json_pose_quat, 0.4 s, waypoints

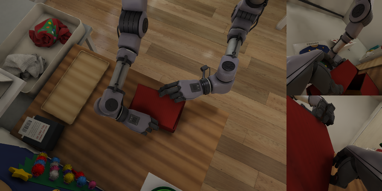R 538 33 57, -8 39 -92, -2 92 39, 28, tips 15 25 124, 22 67 125, 5 70 126, -11 40 66, -27 38 59. L 411 48 143, 42 -65 -63, -43 47 -78, 55, tips 15 -11 124, 24 -80 125, 5 -80 125, -11 -41 63, -27 -38 59. Base. Camera 690 101 890, -29 -17 -94, -42 91 -3
{"right": {"position": [0.538, 0.033, 0.057], "rotation": [0.036, 0.020, -0.979, -0.199], "gripper": 0.028, "thumb": [0.015, 0.025, 0.124], "index": [0.022, 0.067, 0.125], "middle": [0.005, 0.070, 0.126], "ring": [-0.011, 0.040, 0.066], "little": [-0.027, 0.038, 0.059]}, "left": {"position": [0.411, 0.048, 0.143], "rotation": [0.101, -0.301, 0.850, -0.420], "gripper": 0.055, "thumb": [0.015, -0.011, 0.124], "index": [0.024, -0.080, 0.125], "middle": [0.005, -0.080, 0.125], "ring": [-0.011, -0.041, 0.063], "little": [-0.027, -0.038, 0.059]}, "base": [0.000, 0.000, 0.000]}

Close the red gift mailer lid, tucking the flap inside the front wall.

{"right": {"position": [0.535, 0.034, 0.056], "rotation": [0.038, 0.023, -0.979, -0.200], "gripper": 0.031, "index": [0.023, 0.072, 0.126], "middle": [0.005, 0.069, 0.126], "ring": [-0.011, 0.040, 0.067]}, "left": {"position": [0.407, 0.046, 0.123], "rotation": [0.095, -0.296, 0.851, -0.424], "gripper": 0.054, "thumb": [0.013, -0.011, 0.124], "index": [0.023, -0.080, 0.125], "middle": [0.005, -0.081, 0.125], "ring": [-0.011, -0.040, 0.066]}, "base": [0.000, 0.000, 0.001]}
